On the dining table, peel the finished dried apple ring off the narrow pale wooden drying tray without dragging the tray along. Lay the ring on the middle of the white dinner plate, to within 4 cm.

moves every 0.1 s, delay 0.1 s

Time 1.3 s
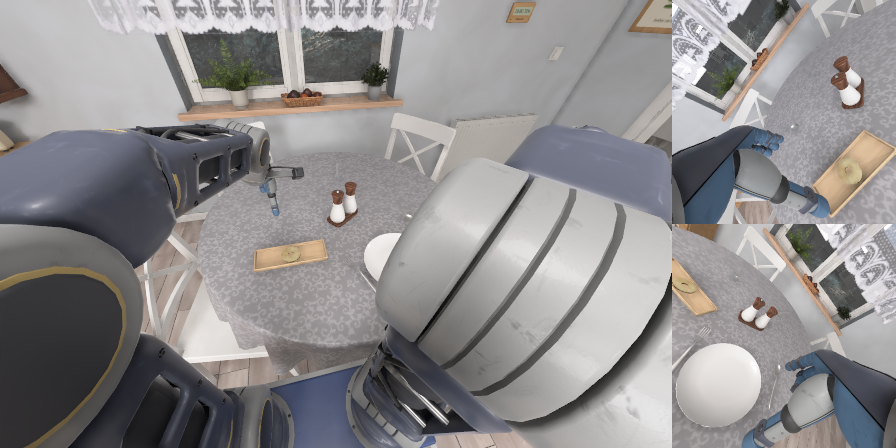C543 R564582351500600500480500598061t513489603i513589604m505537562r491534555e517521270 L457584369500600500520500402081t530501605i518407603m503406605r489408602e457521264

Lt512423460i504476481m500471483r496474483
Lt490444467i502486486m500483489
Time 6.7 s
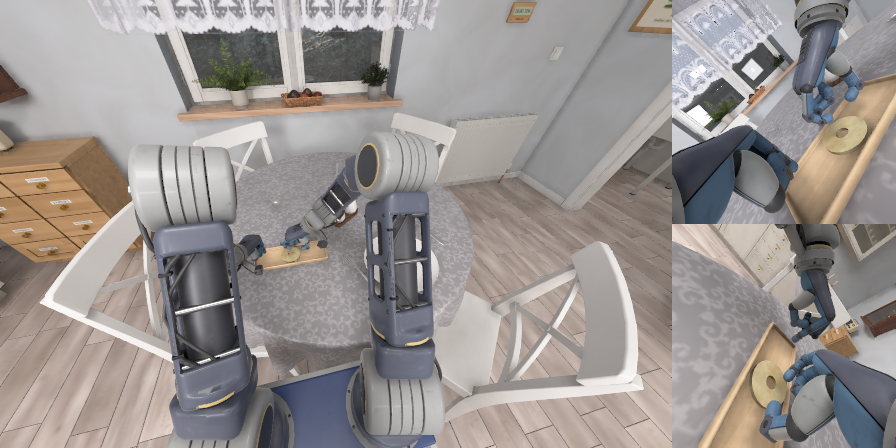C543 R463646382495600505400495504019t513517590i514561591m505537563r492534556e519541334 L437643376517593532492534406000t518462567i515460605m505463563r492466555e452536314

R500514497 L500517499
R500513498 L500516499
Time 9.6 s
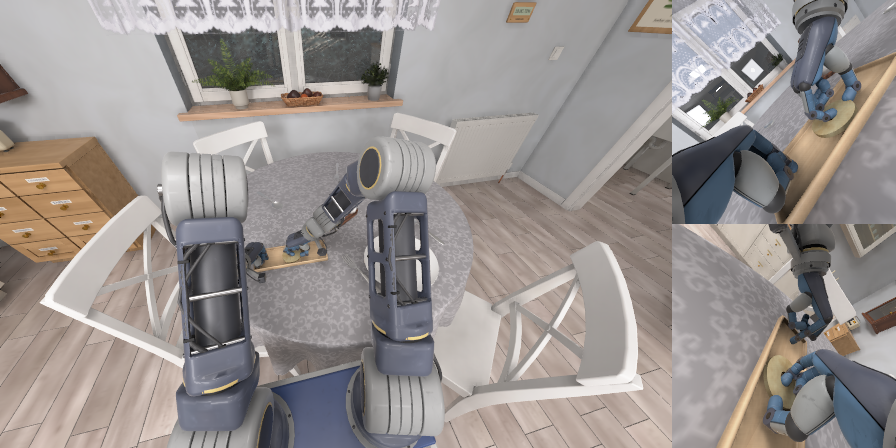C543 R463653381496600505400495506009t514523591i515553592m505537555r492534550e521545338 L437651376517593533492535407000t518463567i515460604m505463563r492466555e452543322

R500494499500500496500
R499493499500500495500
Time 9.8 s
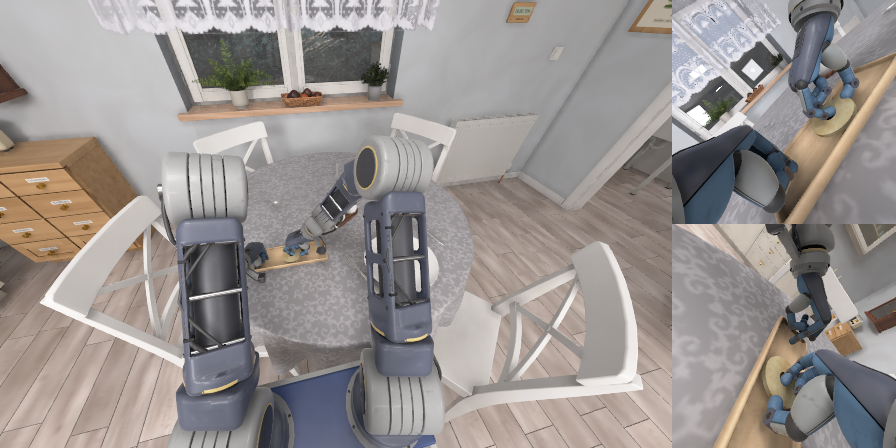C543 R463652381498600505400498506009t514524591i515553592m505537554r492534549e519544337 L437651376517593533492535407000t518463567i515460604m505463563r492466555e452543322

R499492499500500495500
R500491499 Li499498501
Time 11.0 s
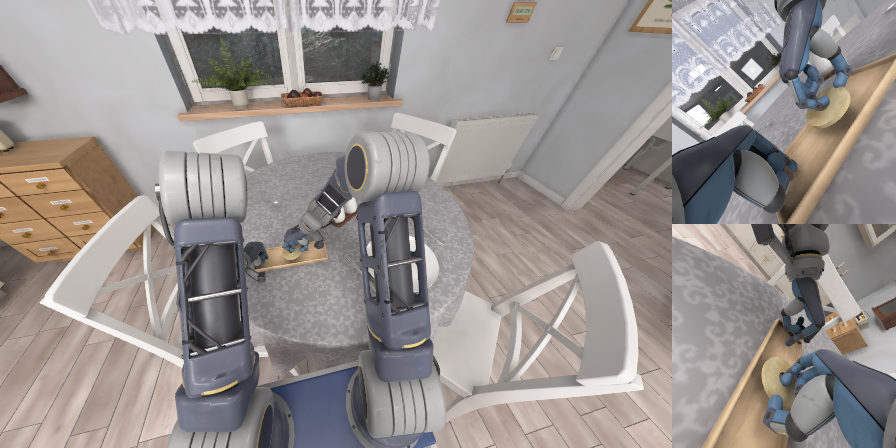C543 R465646381504600505400503506009t514524591i515553592m505538554r492535549e515540332 L437650376517593533492534406000t518463567i514458605m505463563r492466555e452542321

R522483496500503500500 L495468498i500502500
R530482496500506501500 L491462497
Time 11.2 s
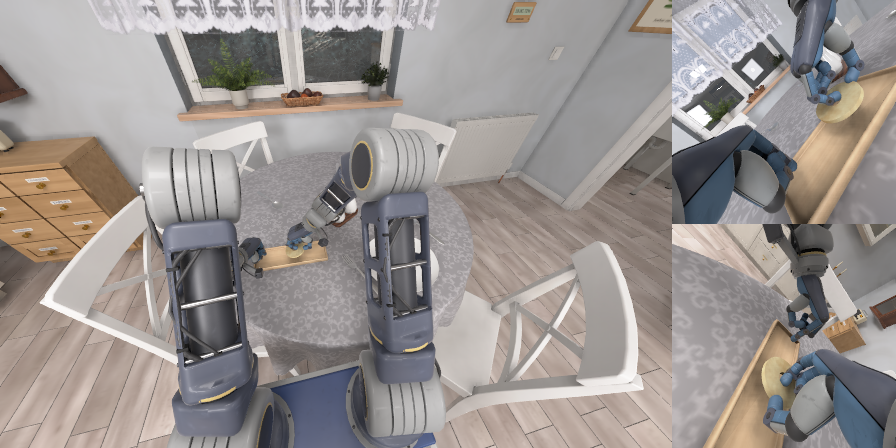C543 R469643380504600504400503508009t514524591i515553592m505538554r492535549e517537329 L436644376517593533492534406000t518463567i514458605m505463563r492466555e452539317

R538482495500508501500 L485460496
R544484494500511501500 L482464495
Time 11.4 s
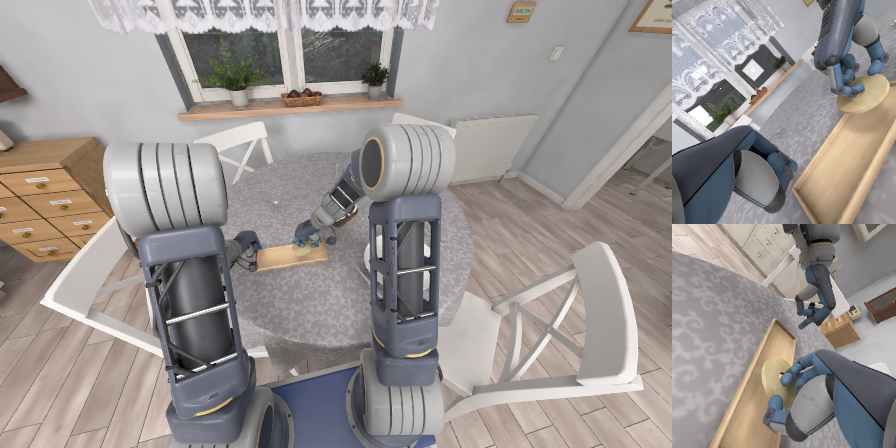C543 R476639379503600504401502513009t514524591i515553592m505538554r492535549e520535325 L434635376517593533492534406000t518463567i514460605m505463563r492466555e452534309

R547487493500513501500 L482469495
R549490493500514501500 L483476496
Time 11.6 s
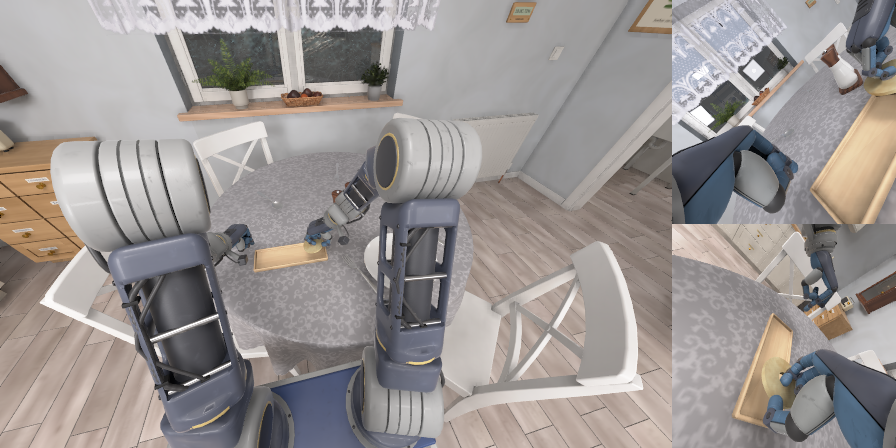C543 R486636378503600504403502522009t514524591i515553592m505538554r492535549e523531319 L429628375517593533492534406000t518463567i515461604m505463563r492466555e450530302

R550493493500514501500 L487484496
R551495493499515502500 L493491497
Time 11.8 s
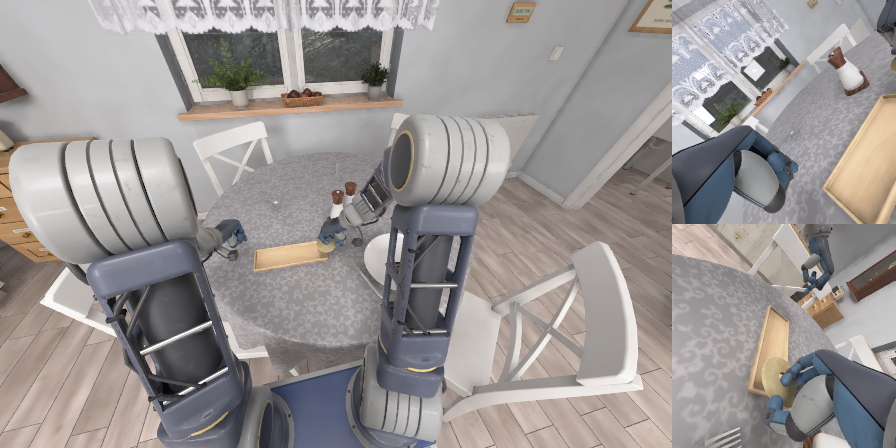C543 R497634376502600504406501533009t514524591i515553592m505538554r492535549e527529314 L426623374517593533492534406000t518463567i515461604m505463563r492466555e449528298

R550496493499516502500
R550498493500516501500t501503498r500501499
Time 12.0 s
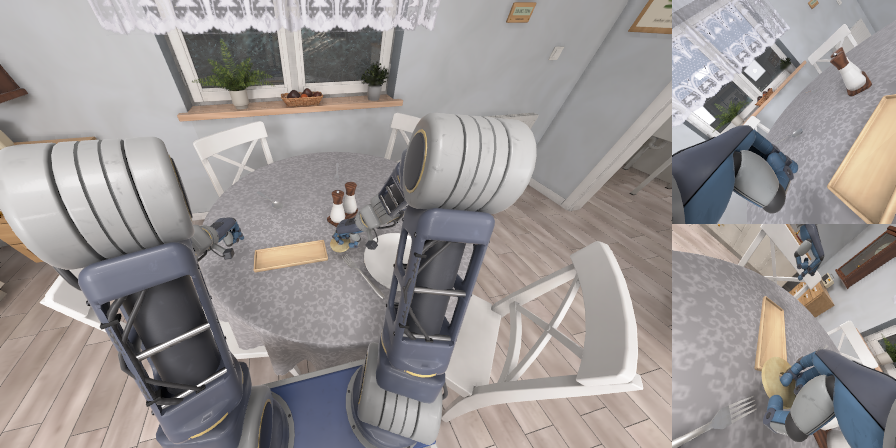C543 R508633375501600503410499544009t514524591i515553592m505538554r492535549e530527310 L425622374517593533492534406000t518463567i515461604m505463563r492466555e449527296

R550500493500516501500
R550503493500515501500
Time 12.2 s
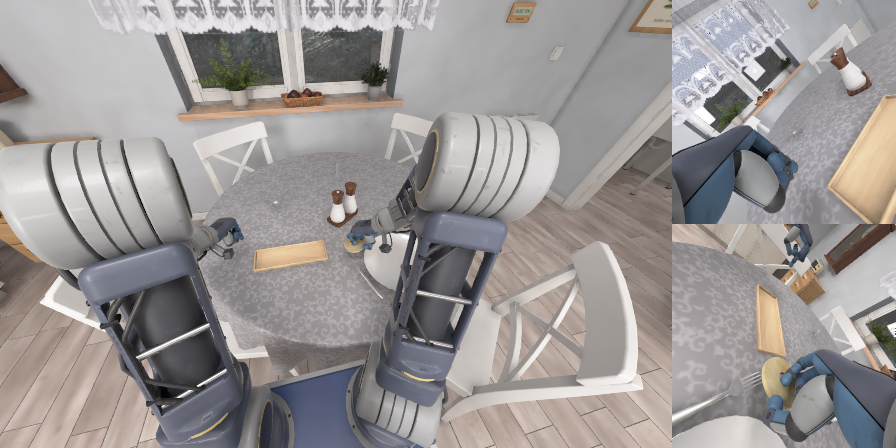C543 R519633373500600503416499555009t515524591i515553592m505538554r492535548e532527307 L425622374517593533492534406000t518463567i515461604m505463563r492466555e449527296

R550507493500515501500
R549512494499515502500
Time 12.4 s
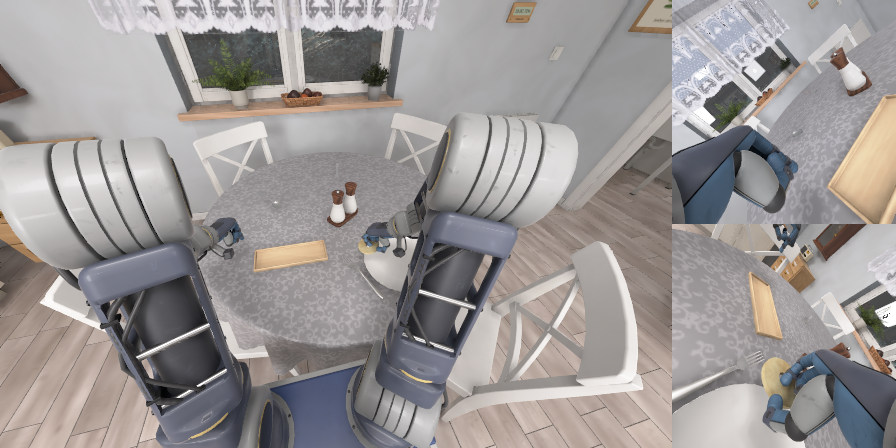C543 R530634372500600503423498564009t515524590i515553592m505538554r492536548e535526306 L425622374517593533492534406000t518463567i515461604m505463563r492466555e449527296

R546517494499514502500
R538521494500511500500
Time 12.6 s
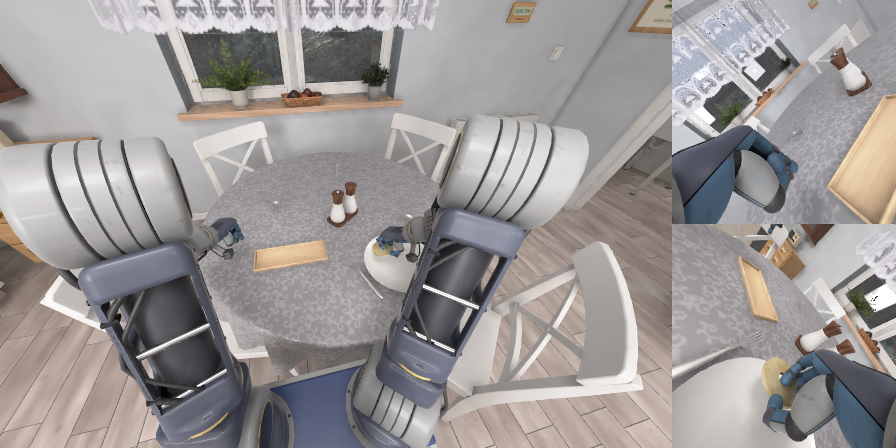C543 R541637370498600502431497572009t515524590i515553592m505538554r492536548e539527307 L425622374517593533492534406000t518463567i515461604m505463563r492466555e449527296

R530525495500508500500
R521525497500505500500
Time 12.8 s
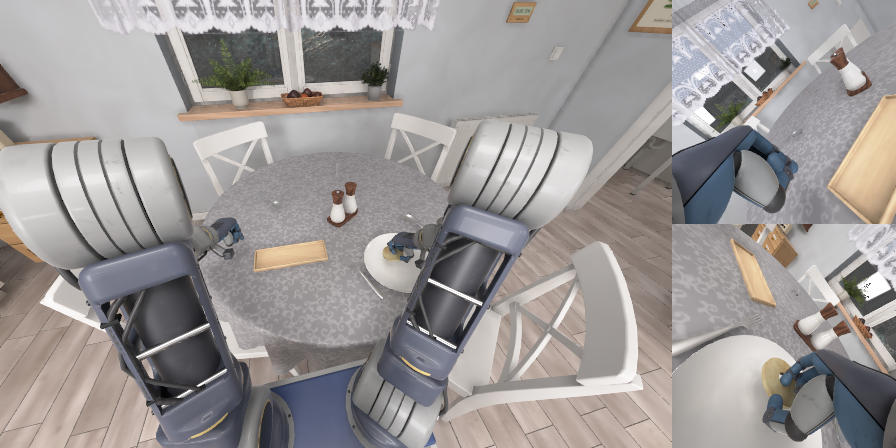C543 R549643369498600503437497577009t515524590i515553592m505538554r492536548e543530309 L425622374517593533492534406000t518463567i515461604m505463563r492466555e449527296

R514522498500503500500
R508517498
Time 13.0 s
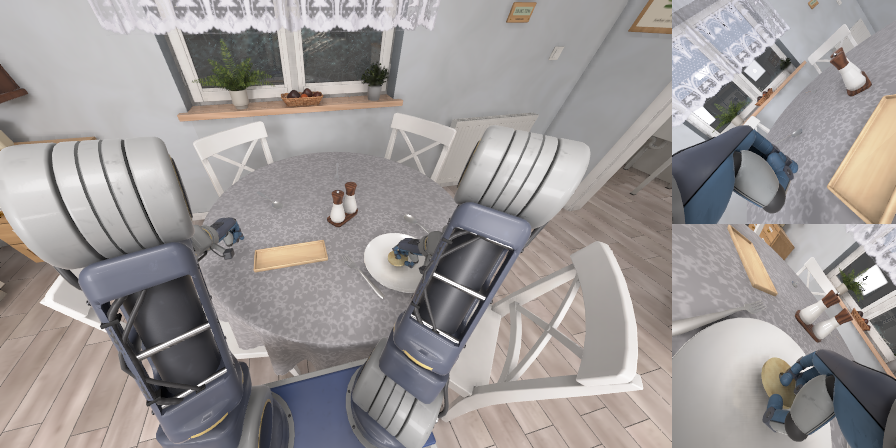C543 R553648369498600502439497580009t515524590i515553592m505538554r492536548e548533313 L425622374517593533492534406000t518463567i515461604m505463563r492466555e449527296

R504512499501501500500
R501506499
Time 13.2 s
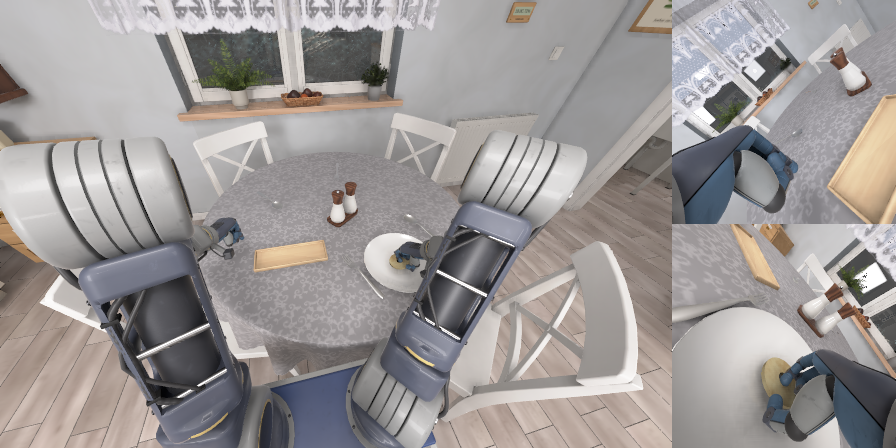C543 R554652368498600502440497580009t515524590i515553592m505538554r492536548e551535315 L425622374517593533492534406000t518463567i515461604m505463563r492466555e449527296

hold
hold
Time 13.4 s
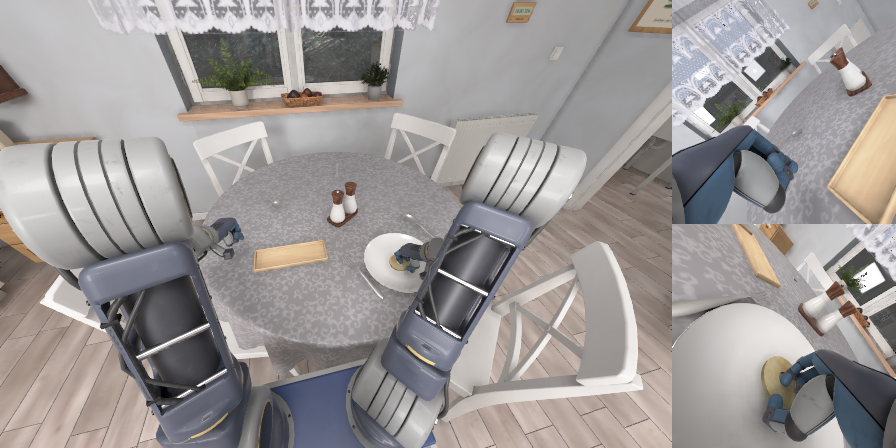C543 R555653368498600503441496580008t515524590i515553592m505538554r492536548e553536316 L425622374517593533492534406000t518463567i515461604m505463563r492466555e449527296

hold
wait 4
Rt500501500i500498499
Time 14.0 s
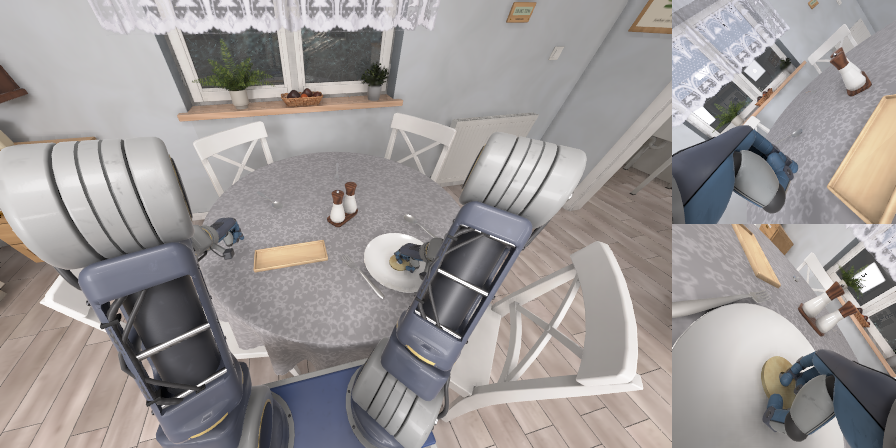C543 R555653368498600503441496580008t515524590i515553592m505538554r492536548e553536316 L425622374517593533492534406000t518463567i515461604m505463563r492466555e449527296

Rt501500500i500499500
R499498499t500498500i500502500
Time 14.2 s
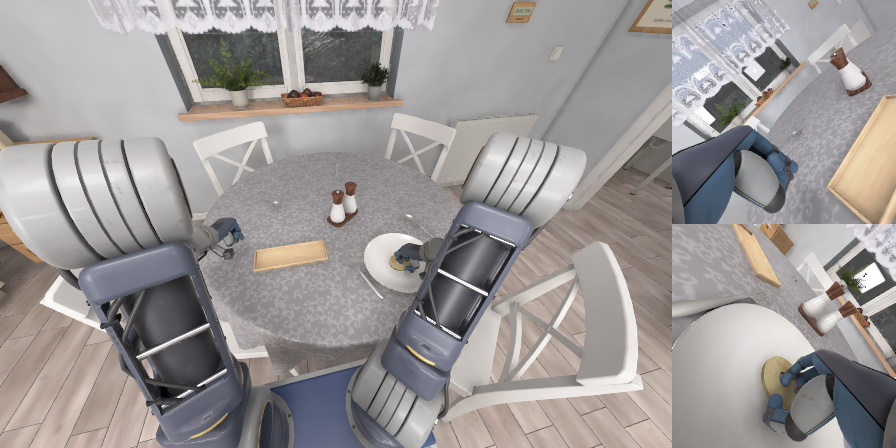C543 R555653368498600503441496580009t515524590i515553592m505538554r492536548e553536316 L425622374517593533492534406000t518463567i515461604m505463563r492466555e449527296

R499497499t500495501i500505500
R500494499t498490500i499512499m500499502r500499502
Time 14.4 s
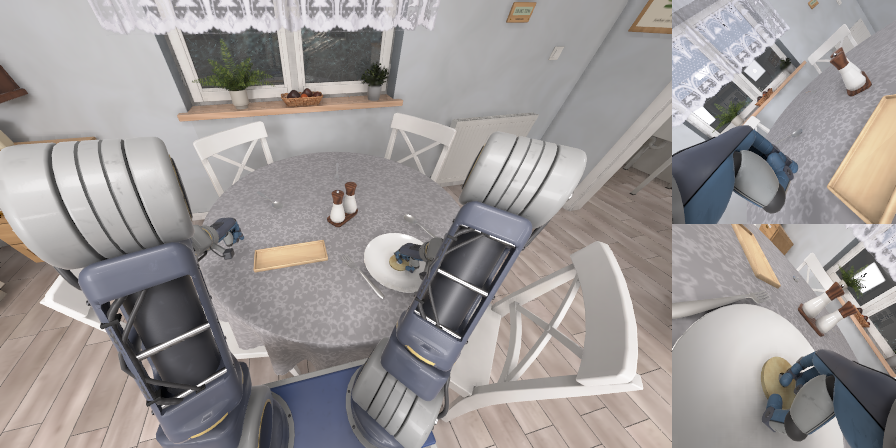C543 R554653368498600503441496580010t516523590i515553592m505538554r492536548e552536316 L425622374517593533492534406000t518463567i515461604m505463563r492466555e449527296

R501489499t498492501m500499505r500499504
R501483498t498495500m500500505r500499505
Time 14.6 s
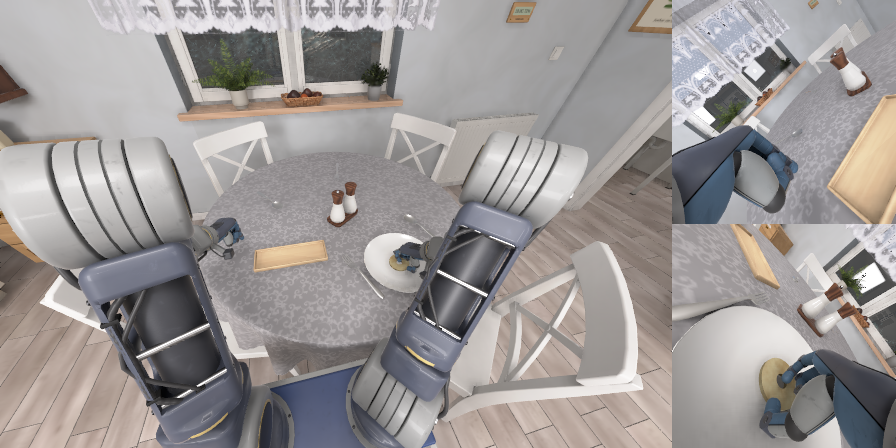C543 R554651368498600503441496580019t515517591i515560592m505537555r492535549e552535315 L425622374517593533492534406000t518463567i515461604m505463563r492466555e449527296

R502478496i499502500m500500505r500499505
R505473493m500500504r500499504
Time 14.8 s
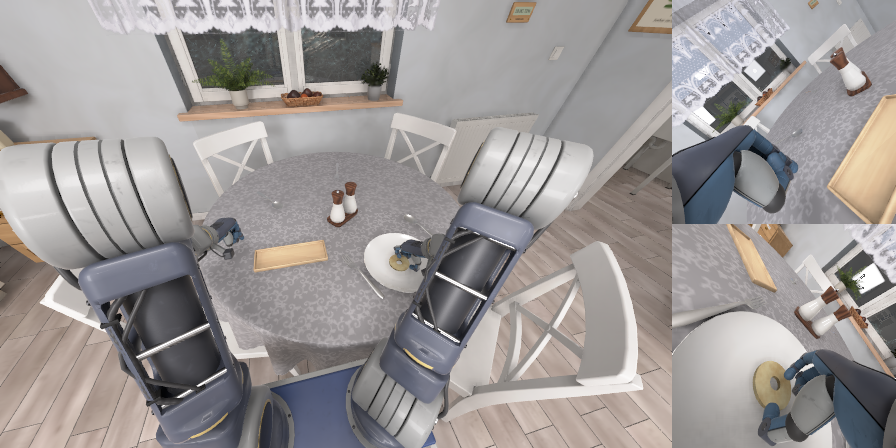C543 R555647368498600503440496580023t514515591i514564591m505537558r492534552e550533313 L425622374517593533492534406000t518463567i515461604m505463563r492466555e449527296

R507469489
R510465484m500500502
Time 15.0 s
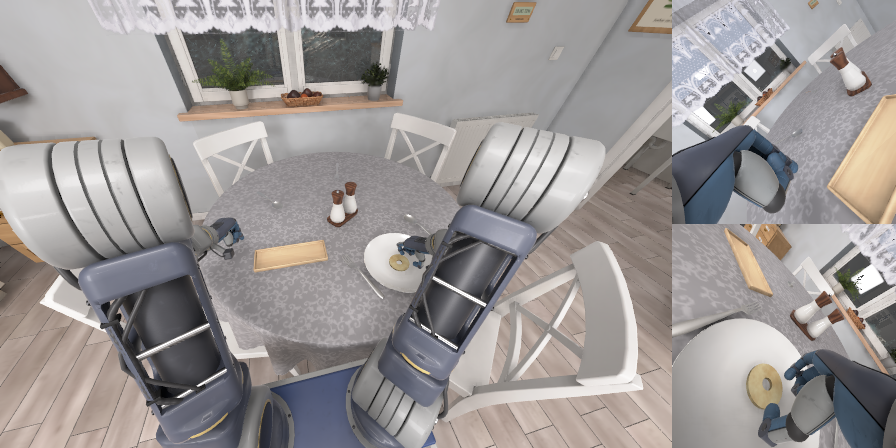C543 R556641366498600503440496580023t513514591i514564592m505537561r492534554e547530309 L425622374517593533492534406000t518463567i515461604m505463563r492466555e449527296

R513464480
R515467478
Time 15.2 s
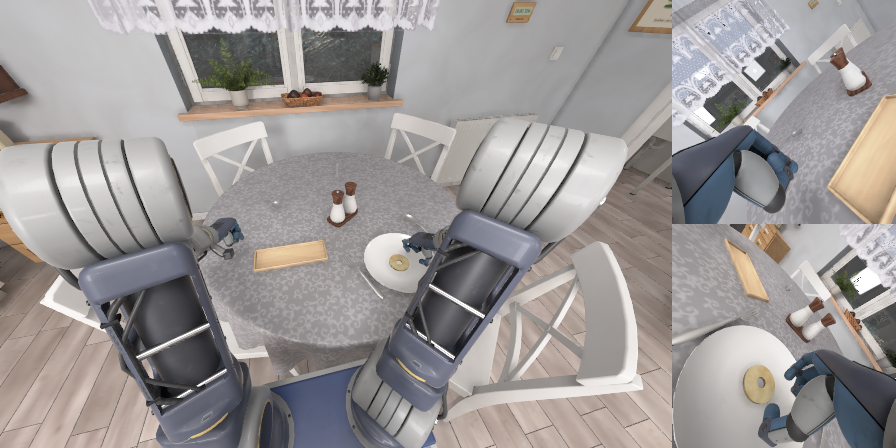C543 R558633362498600503441496580023t513514591i513564592m505537562r492533555e543527303 L425622374517593533492534406000t518463567i515461604m505463563r492466555e449527296

R515472478
R513478480
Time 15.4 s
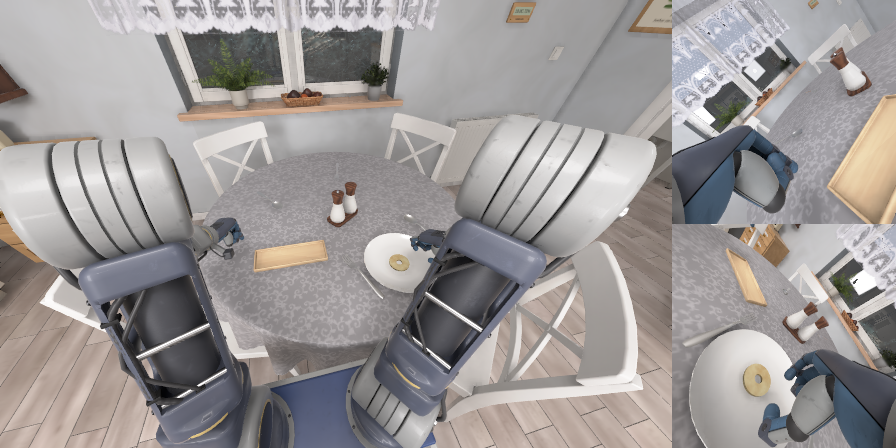C543 R562626358498600503441496580024t513514591i513564592m505537562r492533555e540525297 L425622374517593533492534406000t518463567i515461604m505463563r492466555e449527296

R511483483
R507490490
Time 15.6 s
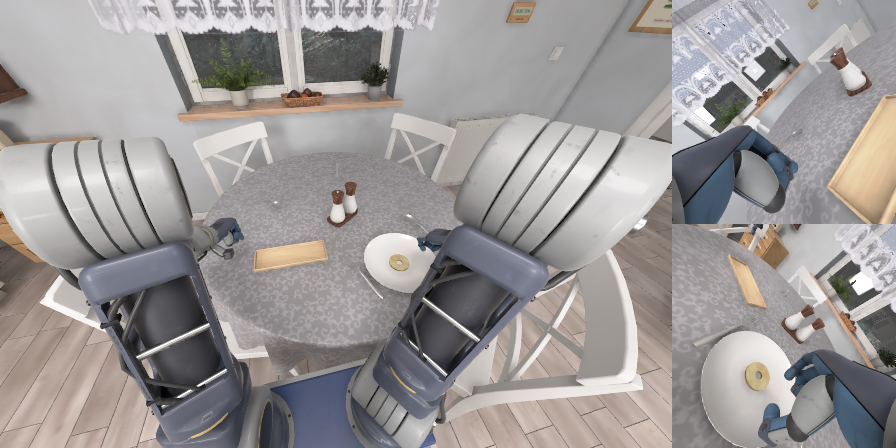C543 R564622353498600503441496580024t513514591i513564592m505537562r492533555e538524293 L425622374517593533492534406000t518463567i515461604m505463563r492466555e449527296

R502497496
hold
